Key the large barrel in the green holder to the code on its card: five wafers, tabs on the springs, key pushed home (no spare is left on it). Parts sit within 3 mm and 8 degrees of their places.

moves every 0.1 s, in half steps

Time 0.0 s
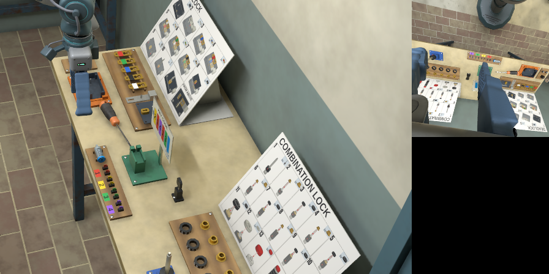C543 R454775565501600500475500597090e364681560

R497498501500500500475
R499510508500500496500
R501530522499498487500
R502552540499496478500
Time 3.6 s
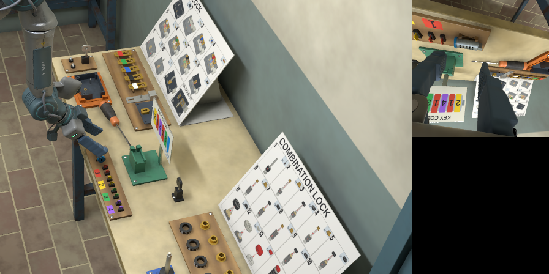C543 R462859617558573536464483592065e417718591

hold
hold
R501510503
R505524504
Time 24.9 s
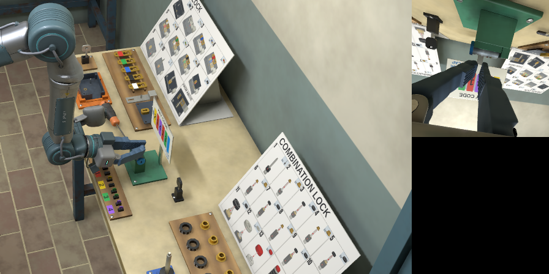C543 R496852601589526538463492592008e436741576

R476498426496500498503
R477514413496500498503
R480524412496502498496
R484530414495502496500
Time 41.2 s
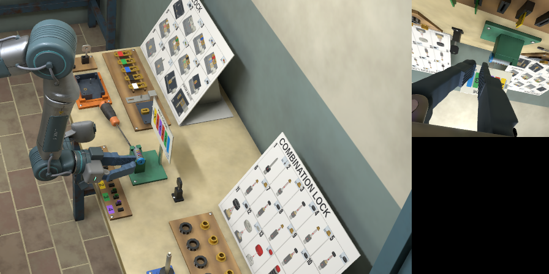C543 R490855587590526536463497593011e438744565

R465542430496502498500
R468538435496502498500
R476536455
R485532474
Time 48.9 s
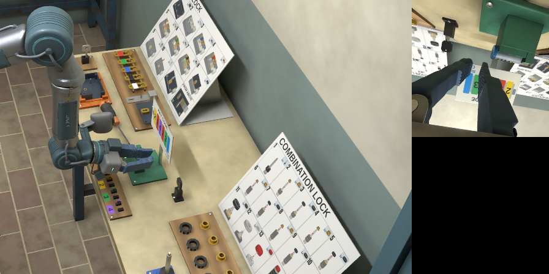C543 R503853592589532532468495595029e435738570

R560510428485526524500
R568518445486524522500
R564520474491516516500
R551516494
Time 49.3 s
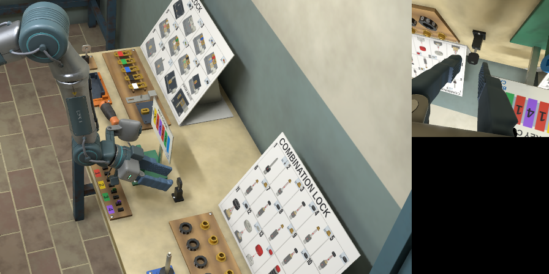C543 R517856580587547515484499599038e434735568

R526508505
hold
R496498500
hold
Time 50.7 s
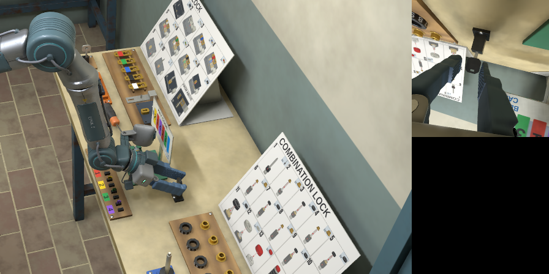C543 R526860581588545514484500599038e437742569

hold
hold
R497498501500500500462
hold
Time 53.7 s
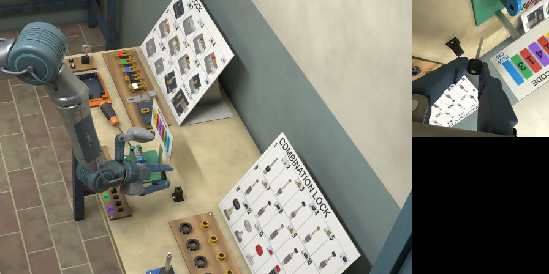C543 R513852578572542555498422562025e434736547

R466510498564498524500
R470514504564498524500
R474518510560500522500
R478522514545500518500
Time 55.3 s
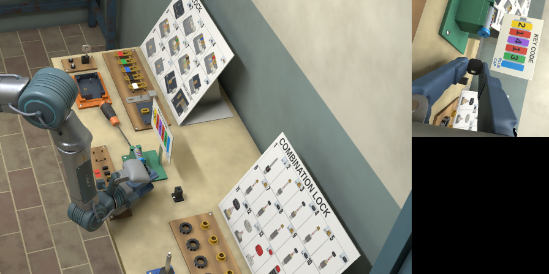C543 R505859581564517575518402507025e440756538

R493498510
R494496513501500498500
R494496513
R493498510
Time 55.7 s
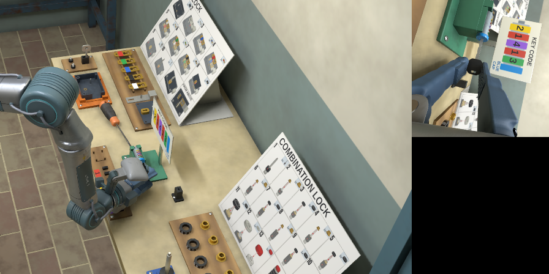C543 R504859583564516575518402506025e440757539

R493498510
R492498512
R492498512
R494496513
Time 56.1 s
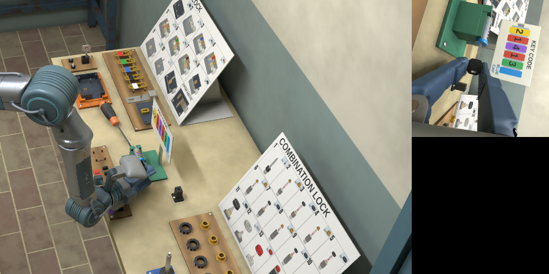C543 R503859585564516575518402506025e441757541

R494496513
R494498513
R493498510
R493496510
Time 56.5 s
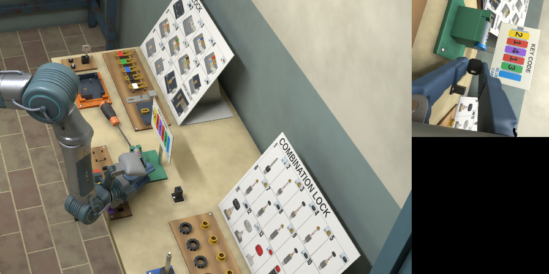C543 R502859588564516575518402506025e441756543

R492496512
R494498513
R494498513
R492496512
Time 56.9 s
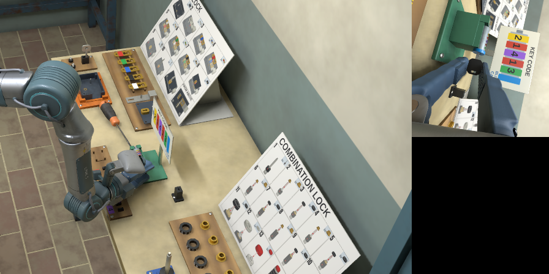C543 R501859590564516575518402506025e441756544

R492496512
R494496513
R495498511
R495498506
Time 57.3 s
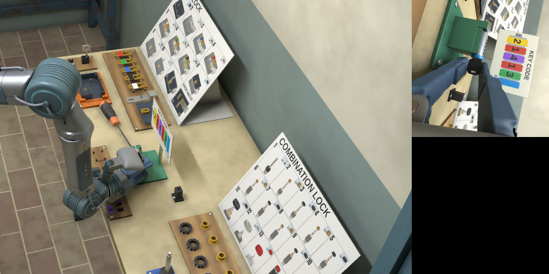C543 R500859593564516575518402506025e441756546

R496498505
R496496505
R495496506
R494496508
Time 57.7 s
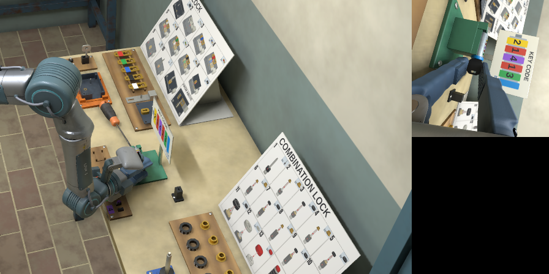C543 R500859593564516575518402506025e441756547

R497496501500500500500
hold
hold
hold
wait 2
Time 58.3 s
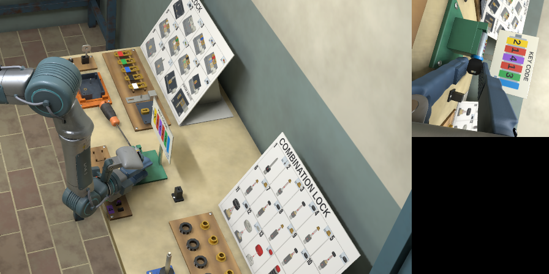C543 R500859593564516575518402506025e441755547

R498498504500500500513
hold
R497498501
hold
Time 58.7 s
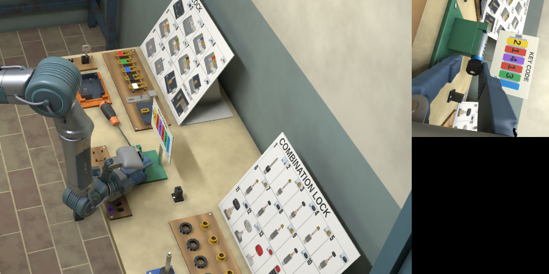C543 R500859593564516575518402506038e441756547

hold
hold
R497494501
R495490496
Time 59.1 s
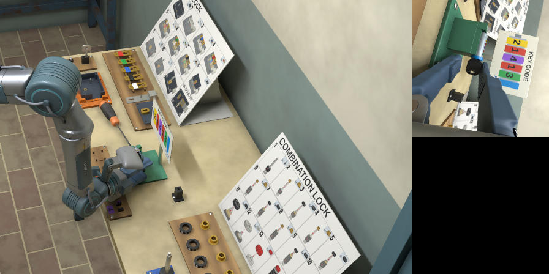C543 R500859593564516575518402506038e441755547

R482486481
R469484466
R460468458
R455448458
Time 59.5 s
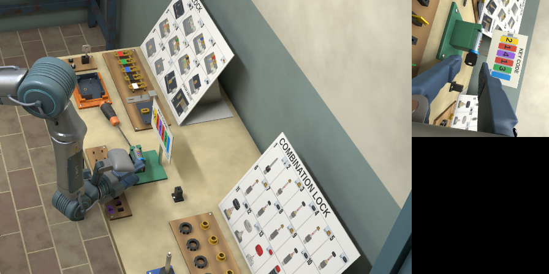C543 R493854585564516575518402506038e439751541

R456430465
R463422475
R474432484
R483450490
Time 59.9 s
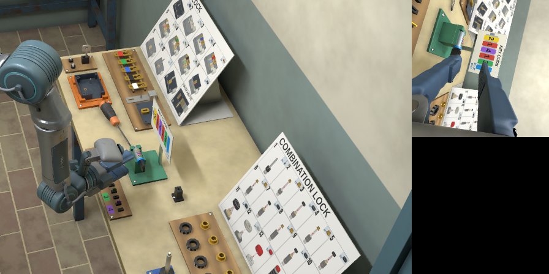C543 R486840580564517575518402507038e432736535

R489474495
hold
R497498501
hold
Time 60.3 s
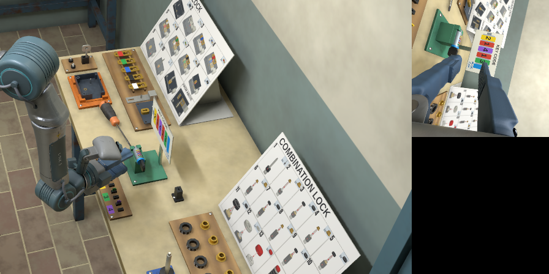C543 R486838579564517575518402506038e430734535

hold
hold
hold
hold
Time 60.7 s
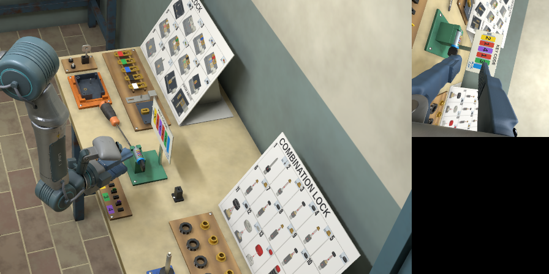C543 R486838579564516575518402506038e430734534

hold
hold
hold
hold
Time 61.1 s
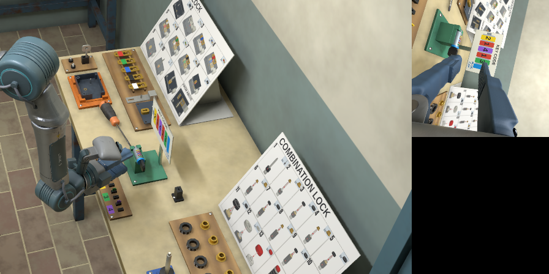C543 R486838579564516575518402506038e430734534

done
